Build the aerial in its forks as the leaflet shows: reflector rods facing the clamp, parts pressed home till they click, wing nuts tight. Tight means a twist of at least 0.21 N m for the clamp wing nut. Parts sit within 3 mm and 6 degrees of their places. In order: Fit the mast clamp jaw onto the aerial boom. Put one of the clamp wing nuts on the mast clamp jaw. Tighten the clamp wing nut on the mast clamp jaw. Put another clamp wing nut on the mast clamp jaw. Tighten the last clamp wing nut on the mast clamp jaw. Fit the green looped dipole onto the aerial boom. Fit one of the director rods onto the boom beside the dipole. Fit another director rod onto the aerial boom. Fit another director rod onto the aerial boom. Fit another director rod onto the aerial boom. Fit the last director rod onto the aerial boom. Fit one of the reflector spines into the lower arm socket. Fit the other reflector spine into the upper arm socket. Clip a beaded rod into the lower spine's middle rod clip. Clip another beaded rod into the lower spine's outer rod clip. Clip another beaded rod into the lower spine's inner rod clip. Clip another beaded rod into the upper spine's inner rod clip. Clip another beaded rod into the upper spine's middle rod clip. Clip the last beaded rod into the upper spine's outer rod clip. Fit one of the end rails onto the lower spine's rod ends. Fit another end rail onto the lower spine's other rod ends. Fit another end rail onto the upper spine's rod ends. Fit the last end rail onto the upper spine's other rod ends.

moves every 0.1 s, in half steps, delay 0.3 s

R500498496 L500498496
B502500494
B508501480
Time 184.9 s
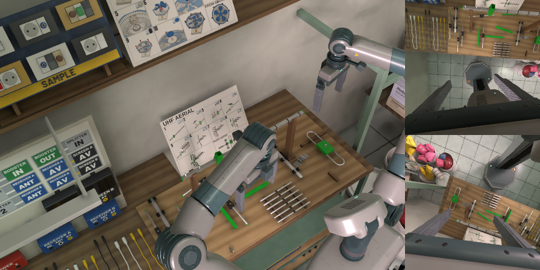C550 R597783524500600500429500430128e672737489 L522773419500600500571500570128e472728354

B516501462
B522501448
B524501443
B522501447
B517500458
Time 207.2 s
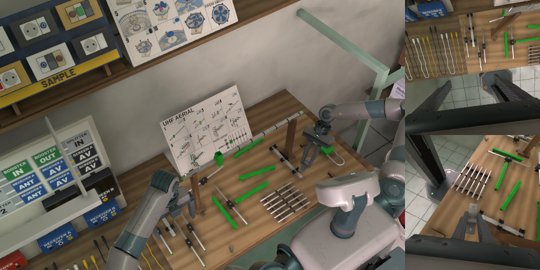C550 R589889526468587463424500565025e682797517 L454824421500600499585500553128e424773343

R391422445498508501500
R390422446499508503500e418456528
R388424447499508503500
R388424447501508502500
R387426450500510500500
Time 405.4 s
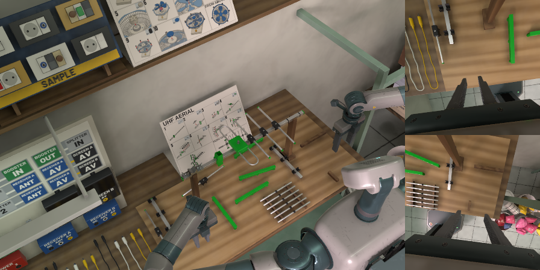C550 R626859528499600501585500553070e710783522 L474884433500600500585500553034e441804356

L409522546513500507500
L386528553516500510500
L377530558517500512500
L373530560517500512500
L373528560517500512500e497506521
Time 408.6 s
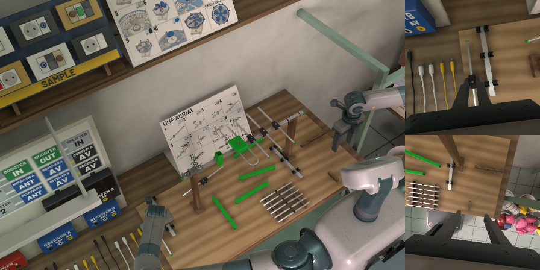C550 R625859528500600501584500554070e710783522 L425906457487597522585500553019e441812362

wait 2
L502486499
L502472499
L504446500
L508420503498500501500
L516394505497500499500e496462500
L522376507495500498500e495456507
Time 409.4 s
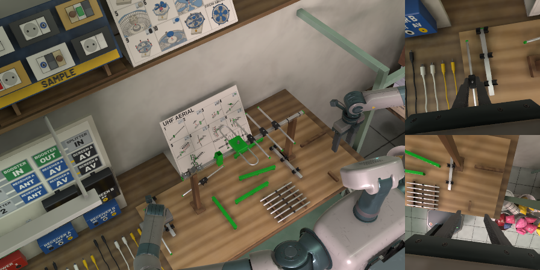C550 R625859528500600501584500554070e710783522 L425903457487597522585500553019e441812362

L527368509e495454512
L530364510495500498500e495454521
L532362511493500499500
L536362513493500499500
L546364519493500499500
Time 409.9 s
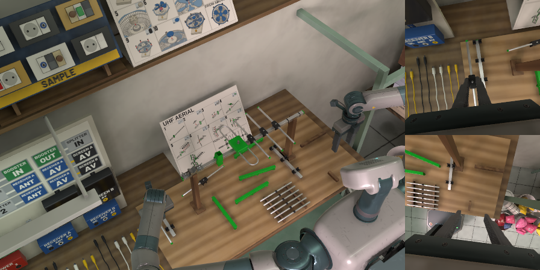C550 R625859528500600501584500553070e710783522 L428880459487597520585501553019e440804361

L554370527
L563378535495498498500
L571386543e501450573
L582396550495500498500e504446583
L591404555
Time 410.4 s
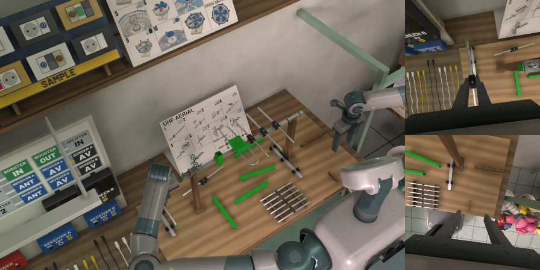C550 R625859528500600501584500554070e710783522 L438849464487598516585502553019e439793369

L598416560
L603426562498500496500
L608434566500500496500
L611442569502502495500
L615452572e532462603
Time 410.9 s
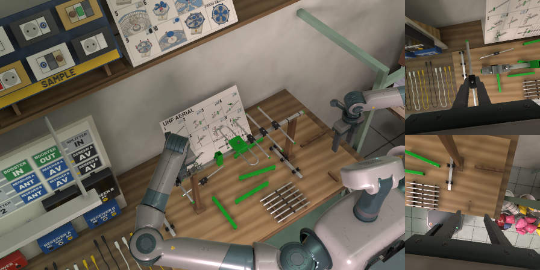C550 R625859528500600501584500554070e710783522 L455831475488598513585503553019e441784383

L616458574503502496500
L617466575503502496500
L616472578504502496500
L614480579
L615484581504500496500e560480604
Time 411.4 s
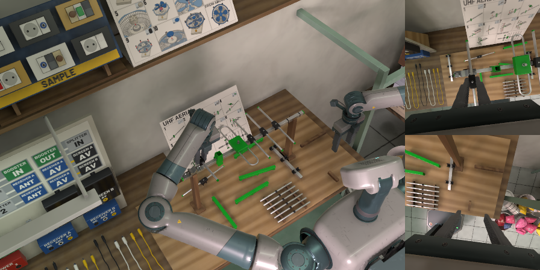C550 R625859528500600501584500554070e710783522 L479820490491599514585501552019e447776405

L615488581e566480603
L614492583504500498500e571484601
L612498584504502500500e578488600
L612504584e583492597
L611508583504500500500
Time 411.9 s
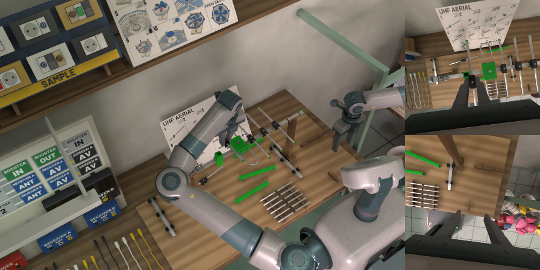C550 R625859528500600501584500554070e710783522 L503816508493599516585498552019e459771428

L611510583505500502500
L610516581505500502500
L610520581505500502500
L611526578505498502500
L610530576504498504500e613510573
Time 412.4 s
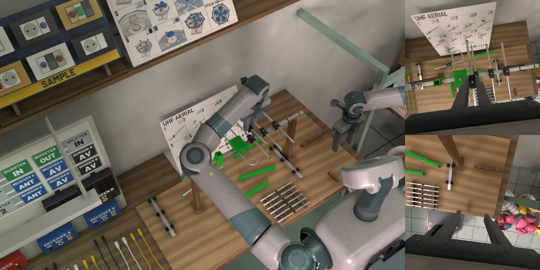C550 R626859528500600501584500554070e710783522 L530818528492598518586497552019e481768452

L611536574504498504500e620512569
L611542569505500506500e625516565
L608546562505500506500e623524557
L600546555505500506500e616528547
L576538540e595526537
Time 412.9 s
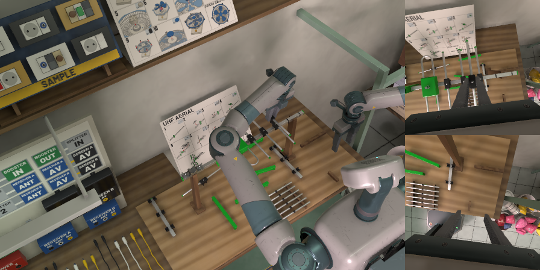C550 R626859528500600501584500554070e710783522 L551825543490598519585499553019e500770465

L554528527504498503500e567520522
L527514513
hold
hold
hold
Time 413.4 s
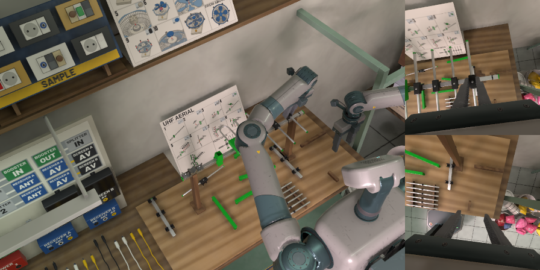C550 R626859528499600501584500553070e710782522 L569833553486597521585501553019e522774474

hold
hold
hold
hold
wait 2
L497496495
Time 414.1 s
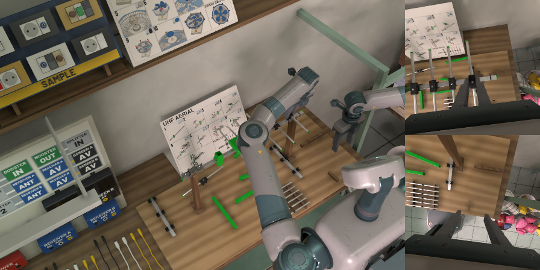C550 R626859528499600501584500553070e710782522 L570834554486597521585500553019e524775475

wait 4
L497500495
L495506494500502500500
L495512494
L495516494
L497516495
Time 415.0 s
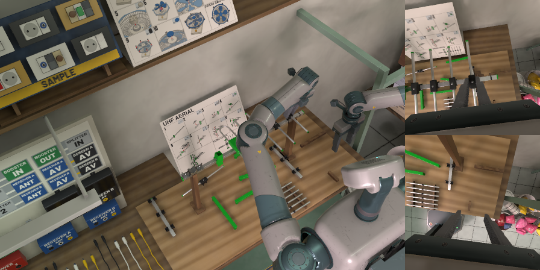C550 R626859528499600501584500554070e710782522 L570834554486597521585500553019e523775475

L498516496
L501514497
L501514497
L501516497
L498514496
